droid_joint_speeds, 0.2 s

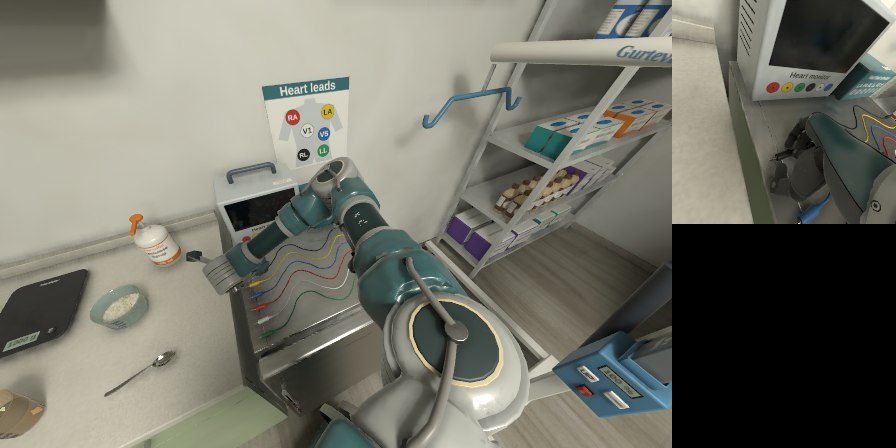R joints 82 42 -116 100 -138 82 -30, 562 -221 860, 23 8 -97, 33 -94 0, 15, tips 17 26 106, 17 67 107, 6 44 74, -10 40 65, -22 39 59. Torso joints 751. Base. Head -53 44. Camera 104 -69 1476, 43 -57 -70, -80 -60 0

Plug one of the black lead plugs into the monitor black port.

[-0.01, -0.01, 0.00, -0.01, 0.00, 0.00, 0.00, 0.84, 0.000, 0.000, 0.000, -0.004, 0.019, 0.004, 0.000, 0.000, 0.000, 0.000, 0.000, 0.000, 0.000, 0.000, 0.000, 0.000, 0.000, 0.000, 0.00, 0.00, 0.00]
